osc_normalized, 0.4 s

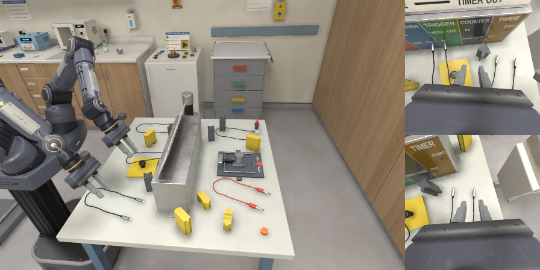R 502 -306 954, 53 -10 -84, -18 -98 0, 28. L 544 -111 975, 53 -11 -84, -20 -98 0, 28. Base. Camera 930 -842 1574, -10 82 -57, 100 9 -4

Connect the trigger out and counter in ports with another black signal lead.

[0.041, -0.009, -0.107, 0.003, 0.000, 0.006, 0.49, 0.065, -0.043, -0.069, 0.000, 0.000, 0.000, 0.49, 0.000, 0.000, 0.000]
